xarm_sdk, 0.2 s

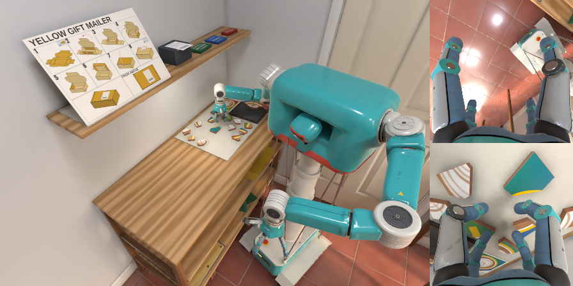R 51 -622 886, -6 -9 -99, 21 -98 8, 53, tips 0 -34 123, 33 0 123, 0 33 123, -33 0 123. L 461 139 952, 0 0 -100, 0 -100 0, 126, tips 0 73 123, 73 0 123, 0 -73 123, -73 0 123. Base. Camera 851 364 1797, -45 -60 -66, -77 63 -5
right.set_servo_cartesian([51.2, -621.9, 885.9, 175.6, 4.1, 11.6])
right.set_gripper_position(359)
right.move_thumb(0.0, -33.5, 123.1)
right.move_index(33.0, 0.0, 122.9)
right.move_middle(0.0, 33.2, 123.1)
right.move_ring(-33.0, 0.0, 122.6)
left.set_servo_cartesian([461.5, 139.1, 952.0, 180.0, 0.1, 0.0])
left.set_gripper_position(850)
left.move_thumb(0.0, 72.7, 123.1)
left.move_index(72.8, 0.0, 123.1)
left.move_middle(0.0, -72.8, 123.1)
left.move_ring(-72.8, 0.0, 123.1)
base.move(0.0, 0.0, 0.0)

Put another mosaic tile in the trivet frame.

right.set_servo_cartesian([113.9, -627.0, 885.8, 177.6, 3.4, 27.7])
right.set_gripper_position(357)
right.move_thumb(0.0, -32.8, 122.4)
right.move_index(32.7, 0.0, 122.8)
right.move_middle(0.0, 32.8, 123.0)
right.move_ring(-33.1, 0.0, 122.6)
